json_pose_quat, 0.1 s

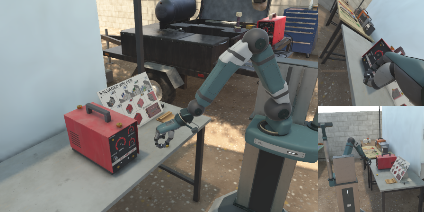R 400 -407 140, 13 -21 -97, 63 -74 24, 7, tips 16 31 124, 16 62 125, 6 45 62. Base. Camera 1166 114 816, -73 -51 -46, -56 83 -2
{"arm": {"position": [0.400, -0.407, 0.140], "rotation": [0.119, 0.931, 0.343, 0.024], "gripper": 0.007, "thumb": [0.016, 0.031, 0.124], "index": [0.016, 0.062, 0.125], "middle": [0.006, 0.045, 0.062]}, "base": [0.000, 0.000, 0.000]}

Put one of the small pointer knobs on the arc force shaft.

{"arm": {"position": [0.408, -0.426, 0.137], "rotation": [0.134, 0.896, 0.420, -0.052], "gripper": 0.000, "thumb": [0.017, 0.045, 0.120], "index": [0.018, 0.049, 0.121]}}
